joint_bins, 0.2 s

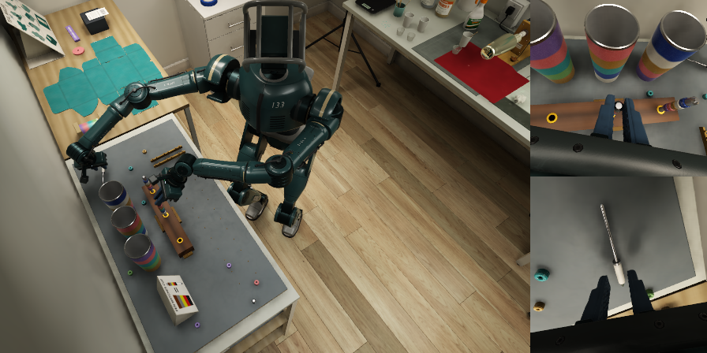R joints 88 51 -109 41 -90 89 -50, 486 -585 56, -26 -22 -94, 64 -77 0, 26. L joints 94 -7 -95 68 -106 53 37, 549 -205 180, 44 -46 -77, -71 -70 1, 13. Torso joints 358. Base. Camera 921 413 1287, -48 -24 -84, -44 90 -1

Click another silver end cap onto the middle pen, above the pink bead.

128 128 128 128 128 128 128 60 126 126 127 124 128 126 126 0 128 128 128 128
